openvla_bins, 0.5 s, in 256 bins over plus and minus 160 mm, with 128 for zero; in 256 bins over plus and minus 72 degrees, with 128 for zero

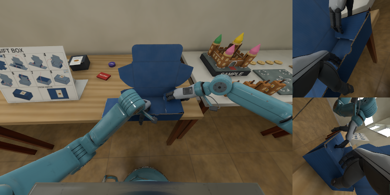R 155 11 550, -11 28 95, -99 -8 -9, 49, tips 15 13 125, 21 80 126, 4 73 125. L -11 99 530, -7 73 68, -34 62 -71, 79, tips 16 -2 124, 21 -101 124, 4 -93 125. Base. Head 0 52. Camera 1301, 0 -62 -78

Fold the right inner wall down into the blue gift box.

132 140 141 119 137 120 95 128 136 127 128 124 127 129 125 127 129 128 128 128 128 128 201 128 128 128 128 128 128 128 128 128 128 128 128 128 128
